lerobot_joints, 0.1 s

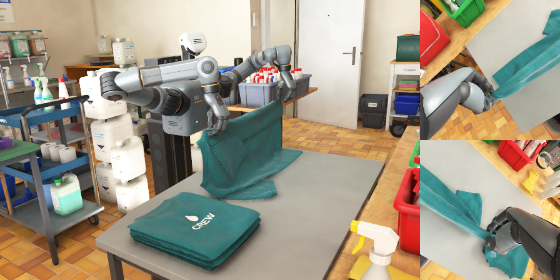R joints 69 115 -46 129 117 -90 37, 396 -336 269, -50 0 -87, 87 0 -50, 1, tips 17 43 121, 25 60 124, 6 60 124, -13 56 121. L joints 66 104 -37 133 116 -95 52, 395 262 269, -50 0 -86, -86 1 50, 1, tips 17 -43 121, 25 -60 124, 6 -60 124, -13 -55 121. Torso joints 530. Base. Camera 1086 -1320 597, -55 78 -29, 82 57 -6
{"right_j1.pos": 68.5, "right_j2.pos": 114.6, "right_j3.pos": -45.6, "right_j4.pos": 128.6, "right_j5.pos": 116.9, "right_j6.pos": -90.2, "right_j7.pos": 37.5, "right_grip.pos": 1, "right_thumb_x.pos": 17.4, "right_thumb_y.pos": 42.6, "right_thumb_z.pos": 121.0, "right_index_x.pos": 24.7, "right_index_y.pos": 59.7, "right_index_z.pos": 123.7, "right_middle_x.pos": 5.6, "right_middle_y.pos": 59.9, "right_middle_z.pos": 123.6, "right_ring_x.pos": -13.4, "right_ring_y.pos": 56.1, "right_ring_z.pos": 121.2, "left_j1.pos": 66.2, "left_j2.pos": 103.5, "left_j3.pos": -36.6, "left_j4.pos": 132.9, "left_j5.pos": 115.7, "left_j6.pos": -94.7, "left_j7.pos": 51.8, "left_grip.pos": 1, "left_thumb_x.pos": 17.3, "left_thumb_y.pos": -42.9, "left_thumb_z.pos": 121.2, "left_index_x.pos": 24.7, "left_index_y.pos": -59.7, "left_index_z.pos": 124.0, "left_middle_x.pos": 5.6, "left_middle_y.pos": -60.5, "left_middle_z.pos": 124.3, "left_ring_x.pos": -13.3, "left_ring_y.pos": -55.3, "left_ring_z.pos": 121.0, "t1.pos": 529.6, "forward.pos": 0.0, "left.pos": 0.0, "turn_left.pos": 0.0}

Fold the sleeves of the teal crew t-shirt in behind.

{"right_j1.pos": 68.3, "right_j2.pos": 114.2, "right_j3.pos": -45.8, "right_j4.pos": 128.4, "right_j5.pos": 116.4, "right_j6.pos": -90.1, "right_j7.pos": 37.5, "right_grip.pos": 0, "right_thumb_x.pos": 20.7, "right_thumb_y.pos": 67.8, "right_thumb_z.pos": 107.7, "right_index_x.pos": 23.7, "right_index_y.pos": 43.6, "right_index_z.pos": 117.3, "right_middle_x.pos": 5.6, "right_middle_y.pos": 52.0, "right_middle_z.pos": 120.0, "right_ring_x.pos": -13.4, "right_ring_y.pos": 55.8, "right_ring_z.pos": 121.1, "left_j1.pos": 65.9, "left_j2.pos": 103.0, "left_j3.pos": -36.9, "left_j4.pos": 132.7, "left_j5.pos": 115.0, "left_j6.pos": -94.6, "left_j7.pos": 51.8, "left_grip.pos": 0, "left_thumb_x.pos": 21.5, "left_thumb_y.pos": -68.5, "left_thumb_z.pos": 107.8, "left_index_x.pos": 23.7, "left_index_y.pos": -42.3, "left_index_z.pos": 117.0, "left_middle_x.pos": 5.6, "left_middle_y.pos": -50.4, "left_middle_z.pos": 120.0, "left_ring_x.pos": -13.4, "left_ring_y.pos": -55.2, "left_ring_z.pos": 121.0, "t1.pos": 529.7, "forward.pos": 0.0, "left.pos": 0.0, "turn_left.pos": 0.0}
